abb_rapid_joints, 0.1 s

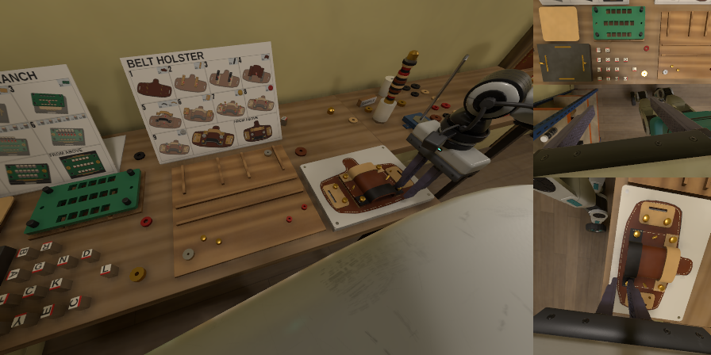R joints 74 112 -84 125 -90 79 -69, 250 -485 51, 0 0 -100, 99 -13 0, 23. L joints 142 68 -100 117 126 -114 56, 300 309 314, 0 0 -100, 0 -100 0, 128. Torso joints 370. Base. Head -25 52. Camera 138 -32 474, 56 -26 -79, -43 -90 0
T_ROB_R: MoveAbsJ [73.6,111.6,-83.5,125.3,-90.3,79.3,-68.5], vmax, fine, tool0;
T_ROB_R: g_MoveTo 22.7;
T_ROB_L: MoveAbsJ [142.3,68.3,-100.3,117.5,126.5,-114.1,55.6], vmax, fine, tool0;
T_ROB_L: g_MoveTo 128.0;
Set_torso [369.9];
Set_base [0.0,0.0,0.0];
Set_head [-25.4,51.9];

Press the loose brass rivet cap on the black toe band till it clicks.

T_ROB_R: MoveAbsJ [73.3,111.7,-83.9,125.3,-90.5,78.8,-68.6], vmax, fine, tool0;
T_ROB_L: MoveAbsJ [142.3,68.2,-100.3,117.5,126.5,-114.1,55.6], vmax, fine, tool0;
Set_base [0.1,0.0,0.0];
Set_head [-25.2,51.8];
